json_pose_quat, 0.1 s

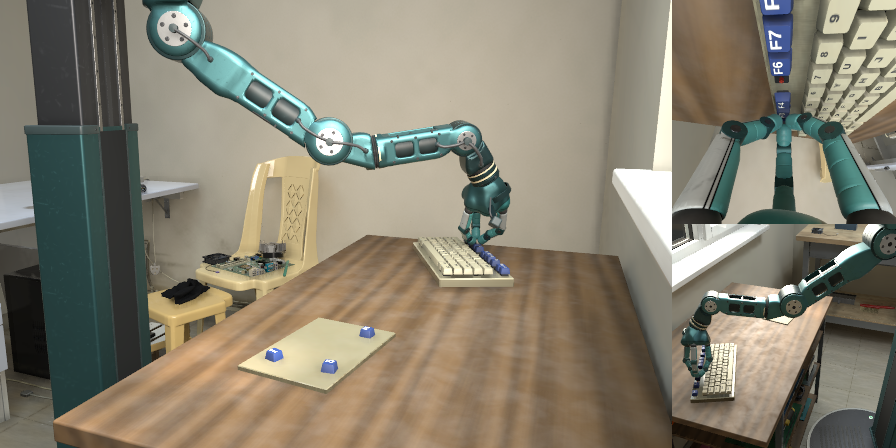R 670 165 52, -5 51 -86, -90 35 26, 3, tips 0 -11 153, 10 6 153, -5 3 152. Base. Camera 477 -1101 319, -9 98 -19, 100 9 0
{"arm": {"position": [0.670, 0.165, 0.052], "rotation": [0.121, -0.520, 0.812, 0.236], "gripper": 0.003, "thumb": [0.000, -0.011, 0.153], "index": [0.010, 0.006, 0.153], "middle": [-0.005, 0.003, 0.152]}, "base": [0.000, 0.000, 0.000]}

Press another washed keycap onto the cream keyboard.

{"arm": {"position": [0.670, 0.165, 0.053], "gripper": 0.000, "thumb": [0.000, -0.001, 0.148], "index": [-0.004, -0.002, 0.145], "middle": [0.004, -0.002, 0.145]}}
